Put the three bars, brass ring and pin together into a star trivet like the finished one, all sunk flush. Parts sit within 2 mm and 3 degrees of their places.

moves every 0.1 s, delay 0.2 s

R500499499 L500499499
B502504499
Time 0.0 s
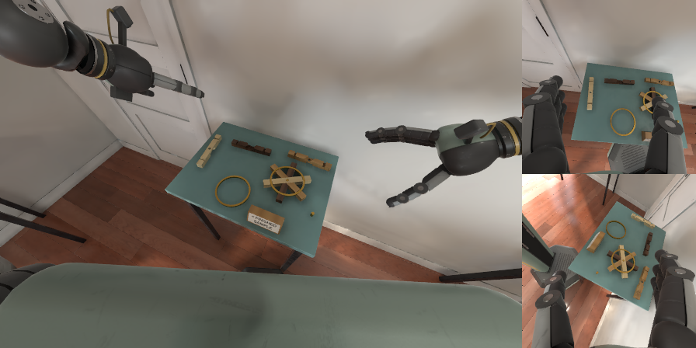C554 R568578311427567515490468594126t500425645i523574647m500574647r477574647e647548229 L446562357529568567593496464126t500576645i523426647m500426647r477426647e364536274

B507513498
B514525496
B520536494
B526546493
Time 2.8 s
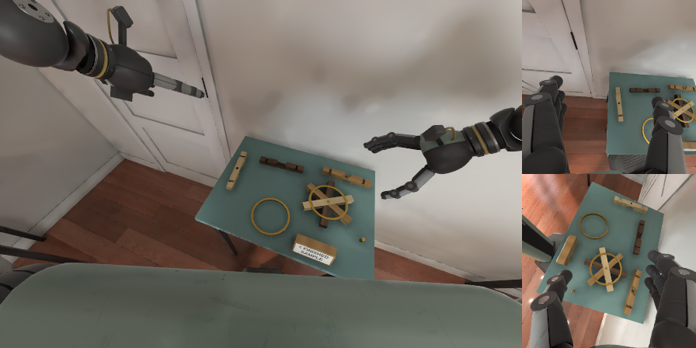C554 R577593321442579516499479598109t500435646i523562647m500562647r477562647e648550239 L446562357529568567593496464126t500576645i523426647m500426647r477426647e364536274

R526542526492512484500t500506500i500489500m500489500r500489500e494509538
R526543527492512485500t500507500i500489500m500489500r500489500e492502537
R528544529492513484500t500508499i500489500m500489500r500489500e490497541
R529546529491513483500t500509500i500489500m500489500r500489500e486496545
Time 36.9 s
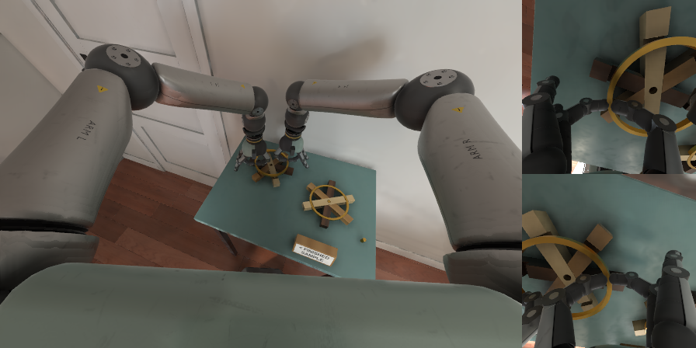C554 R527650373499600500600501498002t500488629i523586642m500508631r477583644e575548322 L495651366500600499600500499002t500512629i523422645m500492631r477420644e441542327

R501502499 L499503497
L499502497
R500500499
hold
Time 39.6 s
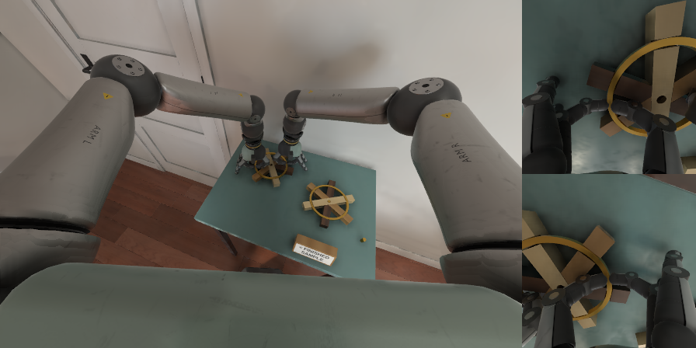C554 R527656374501600502600499498002t500488629i523586642m500508631r477583643e573552323 L495657367502600502600498498002t500512629i523422645m500492631r477421645e440546327

hold
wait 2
L500499499500500500500
hold
hold
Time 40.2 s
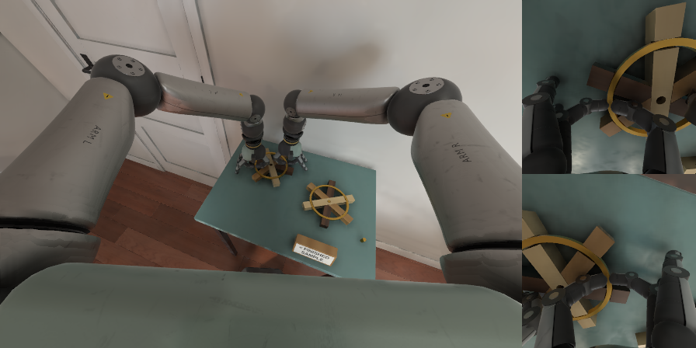C554 R527656374501600503600499498002t500488629i523586642m500508631r477583643e573552323 L495657367502600502600498499002t500512629i523422645m500492631r477421645e440546327

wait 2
Rt500507496i500501499m500486491r500503498 Lt500493496m500513492
Rt500501500i500501500m500499500r500501500 Lt500499500m500501500
Rt500499500m500501500 Lt500501500m500499500
Ri500501499
Rt500498500m500501500 Lt500502499m500499499
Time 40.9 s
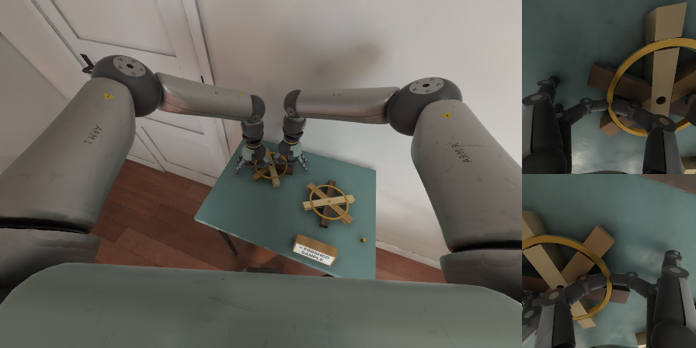C554 R527655374501600503600499498002t500488629i523586642m500508631r477583644e573552323 L495657367502600501600498499002t500512629i523422645m500492631r477421645e441546327

Rm500501500 Lt500502500
Rt500494500i500503499m500506500r500504497 Lt500506500i500498499m500495500r500498499
Ri500510493m500506499r500511493 Li500487493m500495500r500488494
Rt500494500i500510493r500514490 Lt500505500i500484490r500486492
Rt500495500i500509493m500501500 Lt500504500i500484490r500486492
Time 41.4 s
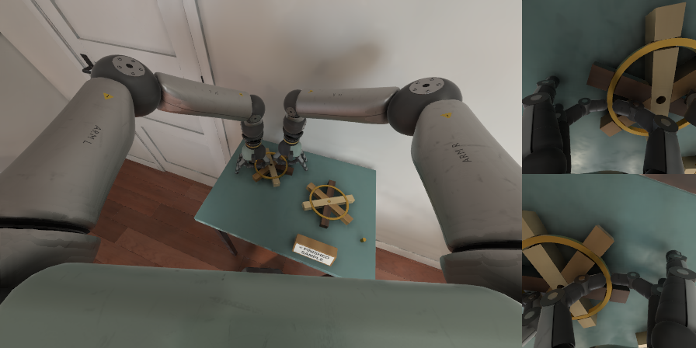C554 R527655374501600503600499498007t500486629i523587641m500511631r477584643e573552323 L495657367502600501600498499007t500514629i523422645m500490631r477421644e440546327

R500497499t500494500m500502500r500508493 L499495498t500505500i500488491m500497500r500487491
R500493499t500492500m500503500r500506495 L499486497500501501500t500506500i500491493m500496500r500491493
R500487499t500496501i500504497 L495475497502500500500t500502501r500494495
R500482499t500501501i500504497 L490466497504498499500t500499501i500496497
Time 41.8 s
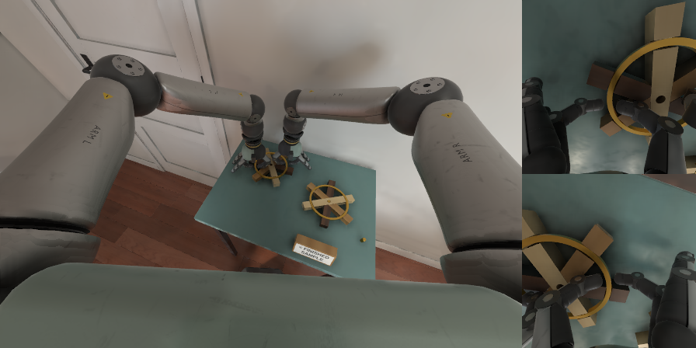C554 R527655374500600502600500498016t500481628i523597634m500515631r477598633e574552323 L495656367502600501600498499016t500520629i523404634m500485631r477404635e440546327

R501479497i500504496 L477466498508495498500t500497500r500497497
R502477495500502500500t500503500i500503497 L460472499513490498500
R506481490500505500500i500504497 L449478499516487496500
R511488483499508499500 L447479500518487496500r500497497
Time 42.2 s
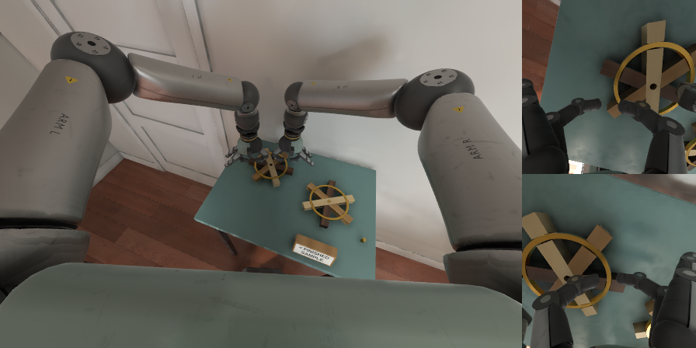C554 R527649373501600503600499498021t500478629i523600632m500518631r477602629e575547322 L489644366503600508600497502021t500521629i523397629m500482631r477398630e430537325

R516494477498510499500i500503497 L447479500519487496500
R518497475499511500500 L448479500518486496500e447494471
R519498475499512500500 L448480500518486496500
R517498477499511500500e518493493 L449480500519486496500e448512465
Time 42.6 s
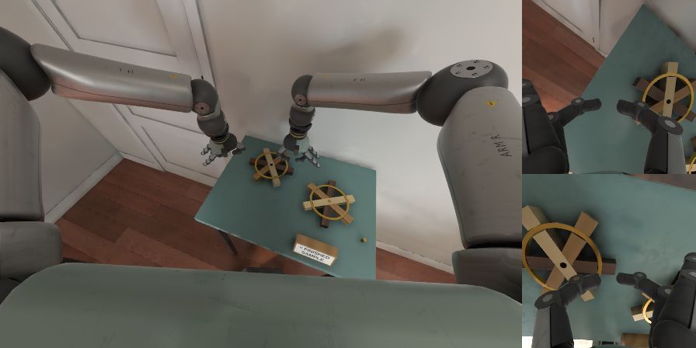C554 R532643367502600501599499487020t500480629i523602629m500518631r477602630e583544320 L467635367504594535597489520020t500520629i523397629m500482631r477400632e404532315

R514499481499509500500e514490494 L449481500518487497500e451519463
R511499483498507500500 L452483500516488497500e460517465
R509499487498506500500 L463486500513490498500e471511470
R507500491499505500500 L475490500509493499500e481511479
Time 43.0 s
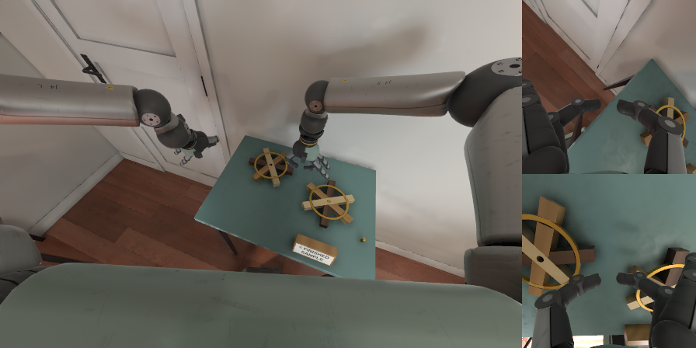C554 R539643358502600500596498471020t500480629i523603629m500518631r477602630e593542317 L444626368499581559591476535020t500520629i523397629m500482631r477400631e381535299

R506500494 L487494500506496499500e488509486
L495497500e495506495
hold
R500500499
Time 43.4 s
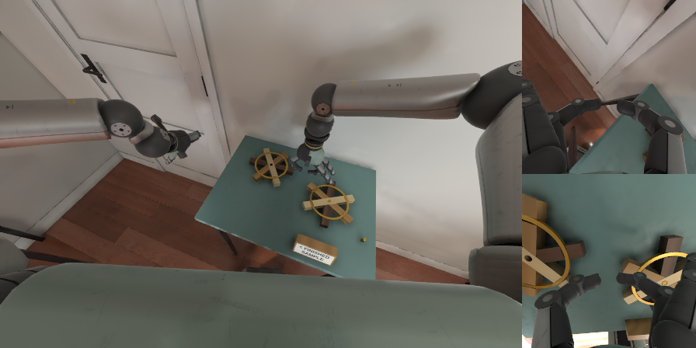C554 R543643354502600498593498464020t500480629i523603629m500518631r477602630e597542316 L432621369494571570586467540020t500520629i523397629m500482631r477400631e372540289

hold
hold
hold
L502498498
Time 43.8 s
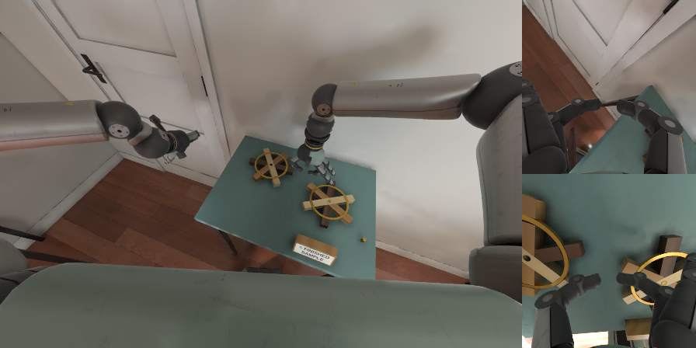C554 R543643354502600498594498465020t500480629i523603629m500518631r477602630e597542315 L431621369494571570586467540020t500520629i523397629m500482631r477400631e371540288

hold
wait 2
Rt500498502i500499501m500502502r500499500
Rt500487511i500492506m500514511r500492506
Rt500469518i500482513m500534518r500483512
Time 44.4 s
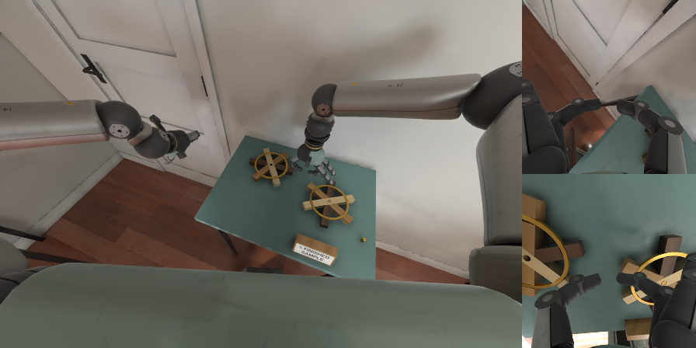C554 R543643354502600498594498465020t500480629i523603629m500518631r477602630e597542316 L431621369494571570585467540020t500520629i523397629m500482631r477400631e371540288

Rt500456515i500476515m500543514r500477514
Rt500460507i500479512m500537505r500479512
Rt500471499r500487506
Rm500513498
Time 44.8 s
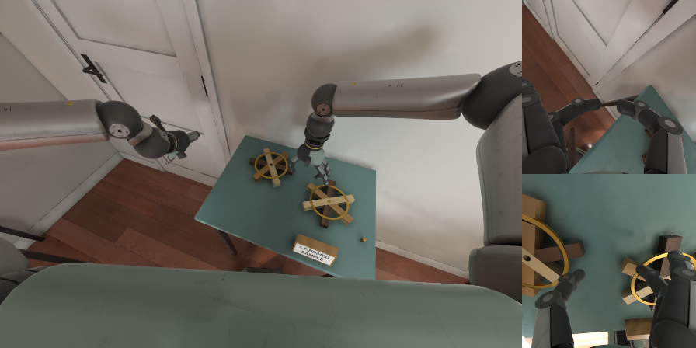C554 R543643354502600498594498465092t500446648i523583642m500556649r477583643e597542316 L431621369494571570586467540020t500520629i523397629m500482631r477400631e371540288

hold
Rt500497499i500499500m500504499
R503499495500502500500t500502499i500496500m500497499r500497500
R508499488500506500500t500506499i500493500m500493499r500493500
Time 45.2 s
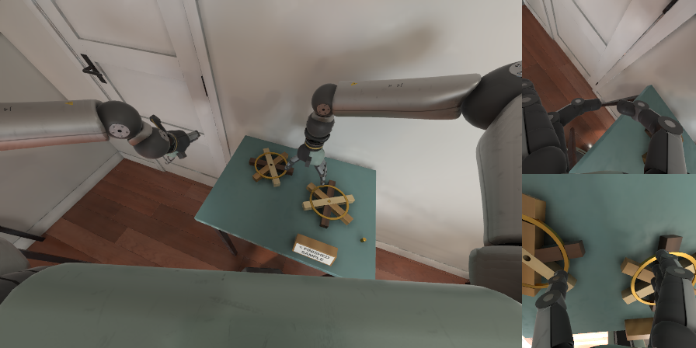C554 R543643354502600498594498465126t500426646i523574647m500574647r477574647e597542316 L431621369494571570586467540020t500520629i523397629m500482631r477400631e371540288

R515498480499510499500t500509500i500491500m500490500r500491500
R522498472499513499500t500510500i500490500m500490500r500490500
R526498465499516499500t500509500i500490500m500490500r500490500e525490483
R528499461498518498500t500507500i500490500m500489500r500489500e527491481
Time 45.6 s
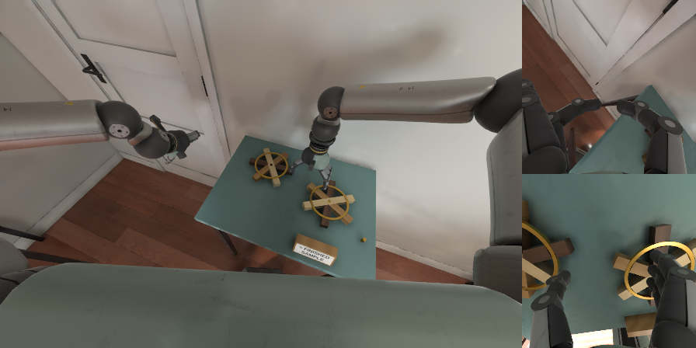C554 R547643348502600497589497455114t500433645i523565647m500565647r477565647e601542313 L431621369494571570586467540020t500520629i523397629m500482631r477400631e371540288

R530498459498520498500t500506500i500490500m500489500r500489500e529498478
R530498458498521498500t500506500i500490500m500489500r500489500e531501475
R530498458497520498500t500507499i500490500m500489500r500489500
R530499458497519498500t500508499i500489500m500489500r500489500
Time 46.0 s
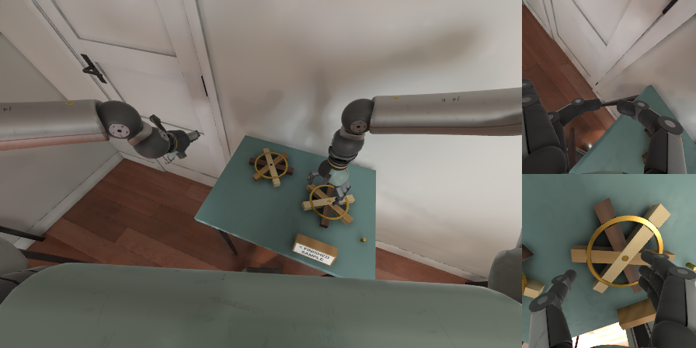C554 R560642332503600495573494432092t500441646i523553647m500551647r477552647e614540305 L431621369494571570586467540020t500520629i523397629m500482631r477400631e371540288

R531499458498520498500t500508499i500489500m500488500r500489500
R530498459498520498500t500509500i500489500m500488500r500488500
R529498459498520498500t500510500i500489500m500488500r500488500
R528498460498519498500t500510500i500489500m500488500r500488500
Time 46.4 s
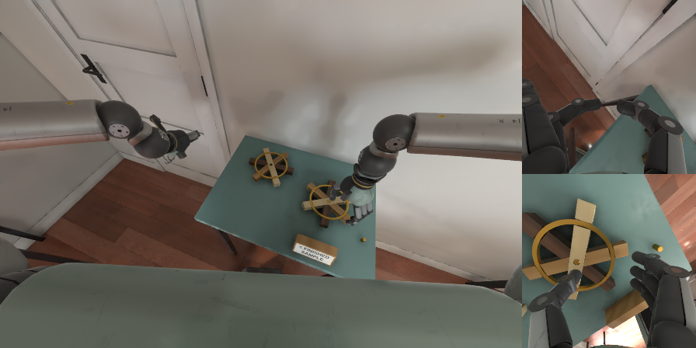C554 R573642314504599491549490413070t500450645i523540647m500538647r477539647e628541291 L431621369494571570586467540020t500520629i523397629m500482631r477400631e371540288

R526500464498517498500t500510500i500488500m500495500r500493500
R522504470498514499500t500510500i500494500m500495500r500494500
R514508480498509499500t500511500i500495500m500496500r500496500
R507512490499504499500t500512500
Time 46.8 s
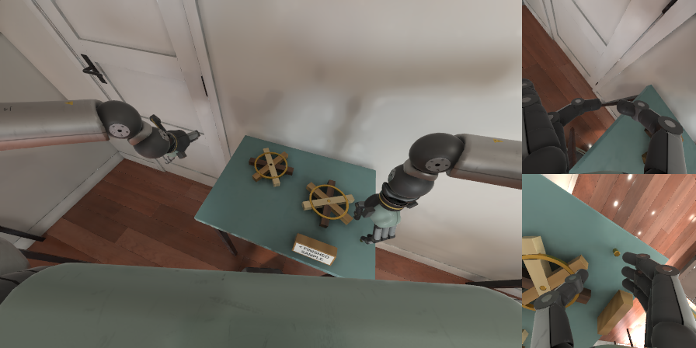C554 R585642298503599487523487404048t500461645i523527647m500527647r477527647e640546273 L431621369494571570586467540020t500520629i523397629m500482631r477400631e371540289

R501511498t500512500i500496500m500496500r500496500e498499505
R499507499t500504499i500496499m500496499r500496499e497499506
R499502500500500500500t500511497i500491498m500492498r500492498
R500500499t500503500i500499500m500499500r500499500
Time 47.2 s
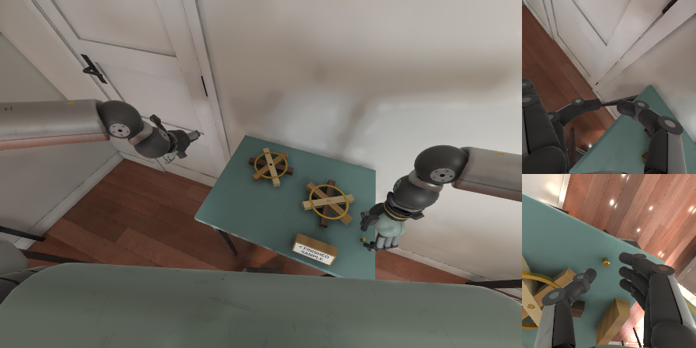C554 R588647295502599486517486403031t500473645i523523647m500522647r477522647e642548267 L431621369494571570586467540020t500520629i523397629m500482631r477400631e371540289

Rt500506499i500498500m500498500r500498500
Rt500500501i500503501m500503501r500503501
Ri500502500
hold
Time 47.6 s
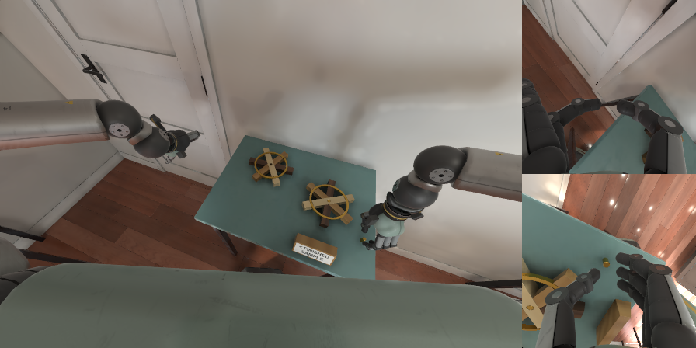C554 R588647295502599486517485403023t500478644i523519646m500519646r477519646e642548268 L431621369494571570586467540020t500520629i523397629m500482631r477400631e371540289

hold
R500506499e499497505
R501512499
R501514499
R501513499t500502500i500499500m500498500r500498500
R500507499500500499500t500505500i500495500m500495500r500495500
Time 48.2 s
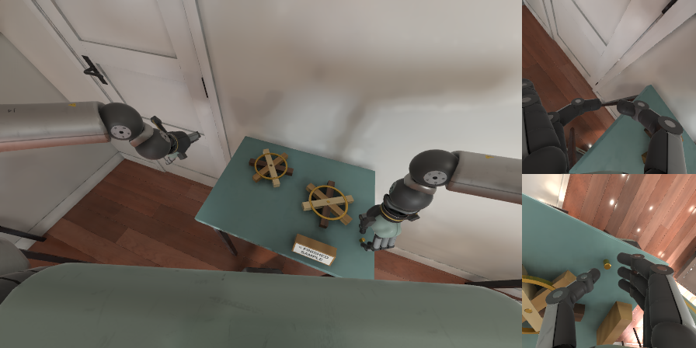C554 R588651295502599486517485403025t500478645i523521646m500521647r477521647e642550269 L431622369494571570586467540020t500520629i523397629m500482631r477400631e371541289

R499503499m500495500r500495500
Rt500505500i500495500m500495500r500495500
R500500499t500505500i500495500m500495500r500495500
Rt500505500i500495500m500495500r500495500
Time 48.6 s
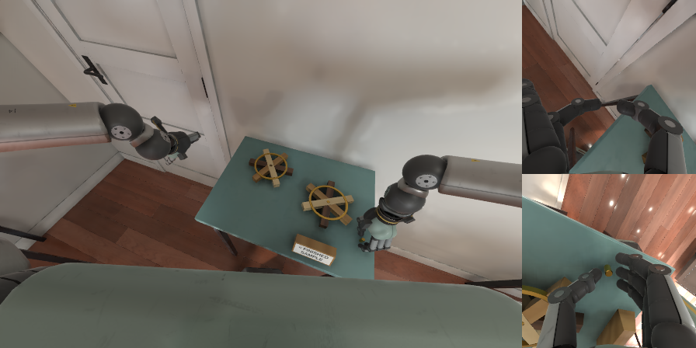C554 R588655295503599485517485403018t500481645i523517647m500517647r477517647e641551271 L431622369494571570586467540020t500520629i523397629m500482631r477400631e371541289

R500500499t500505500i500495500m500495500r500495500
Rt500502499i500499499m500499499r500499499
Rt500504498i500499499m500497498r500499499
R500497499t500507497i500498499m500495498r500498499
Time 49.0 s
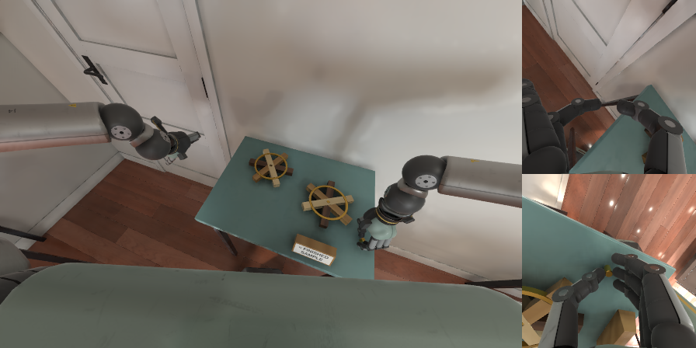C554 R588655295503599485517485403009t500486645i523512647m500513647r477512647e641551271 L431622369494571570586467540020t500520629i523397629m500482631r477400631e371541289

R500487499
R499475501i500498499m500494498r500497499 L500499499
R493467506t500506498i500498500m500493498
R485466514
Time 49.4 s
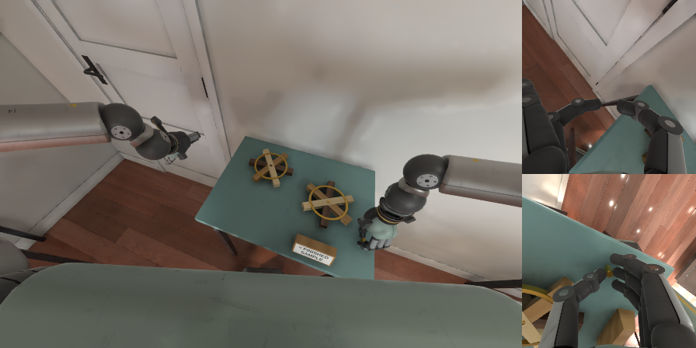C554 R588653295503599485517485403008t500488644i523510646m500513647r477510646e641550270 L431622369494571570586467540020t500520629i523397629m500482631r477400631e371541289

R473479527i500499500m500492497r500499500e479481540
R463493538m500491497r500499500
R458499543i500499500r500499500
R457500542e458484552
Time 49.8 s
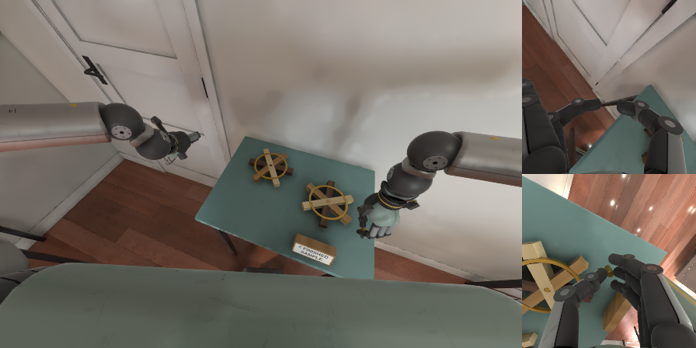C554 R582641302503599486517485403007t500489644i523508645m500514647r477508645e637544278 L431622369494571571586467540020t500520629i523397629m500482631r477400631e371541290

R458499541e454484547
R459498541e454492541
R458499542e454500537
R458500543e453501533
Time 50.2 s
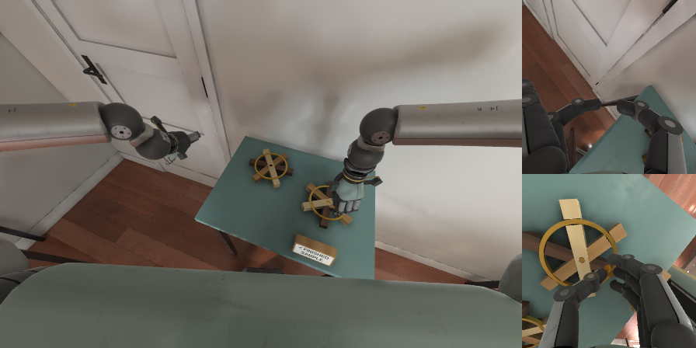C554 R563641320504599485517485403007t500488644i523508645m500514647r477507645e619537299 L431622369494571570586467540020t500520629i523397629m500482631r477400631e371541289

R458500542
R458500543
R458499543
R460499541
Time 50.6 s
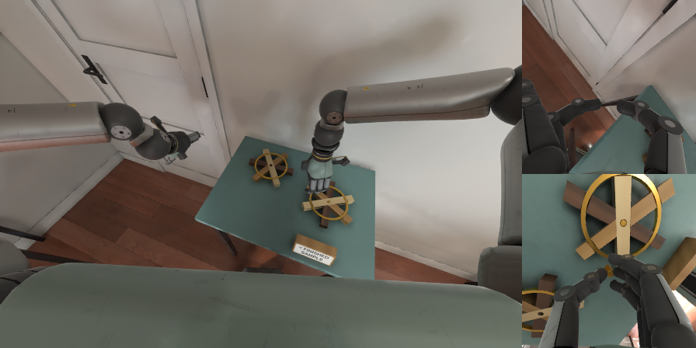C554 R544640338503599485517484403007t500488644i523508645m500514647r477507645e599537314 L431622369494571570586467540020t500520629i523397629m500482631r477400631e371541289

R459499542
R460500541
R462500540
R466502536
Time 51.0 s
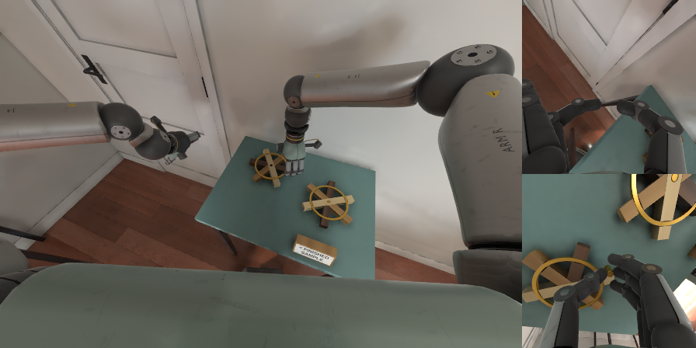C554 R526640356503599484517484403007t500488644i523508645m500514647r477507645e575540322 L432622369494571570586467540020t500520629i523397629m500482631r477400631e371541288

R478506524m500490497r500499500
R490511511
R499510504
R502507500
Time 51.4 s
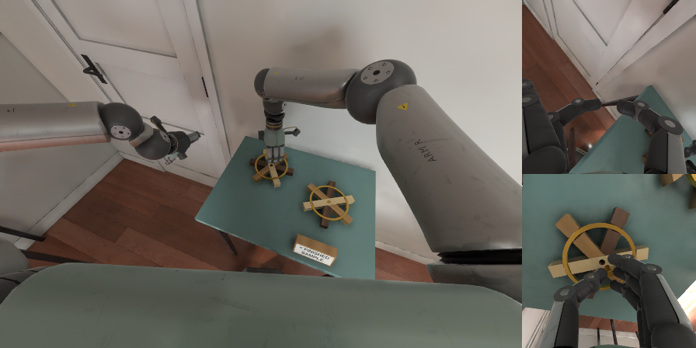C554 R511642370503599484517484403007t500488644i523508645m500513647r477507645e549546323 L432622369494571570585467540020t500520629i523397629m500482631r477400631e372541288

R502504499
R501503498
R500502498
R501502498
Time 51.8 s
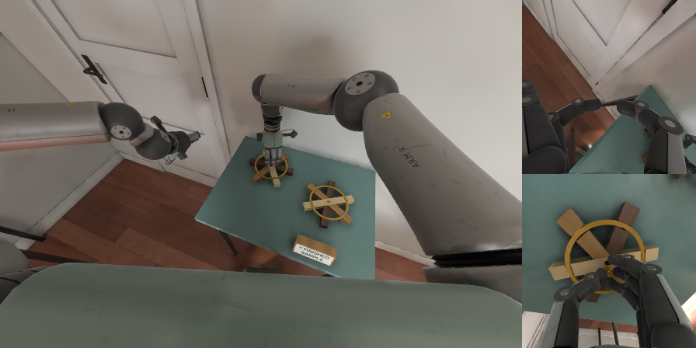C554 R510646372503599485517485403007t500488644i523508645m500513647r477506645e546549323 L432622369494571570586467540020t500520629i523397629m500482631r477400631e372540289

R502501498
hold
hold
hold
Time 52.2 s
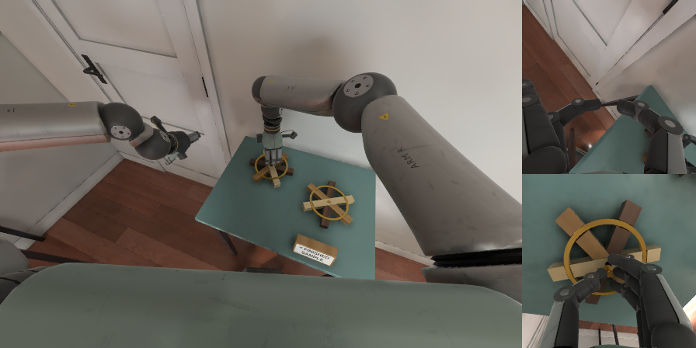C554 R510647372503599485517485403007t500488644i523508645m500513647r477506645e546550323 L432622369494571570585467540020t500520629i523397629m500482631r477400631e372541288

hold
Ri500499500m500489496
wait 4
R502499497
hold
